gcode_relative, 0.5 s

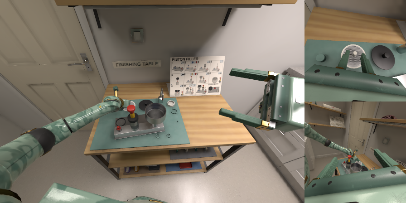R 377 -134 445, 30 95 -7, 89 -25 39, 110. L 617 302 75, 74 4 -67, 6 -100 1, 34. Base. Camera 128 16 626, 69 14 -71, 20 -98 0

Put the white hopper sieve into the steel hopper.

T2 G91 G1 X20.7 Y0.7 Z-33.4 A0.4 B0.7 C0.0 S34.3
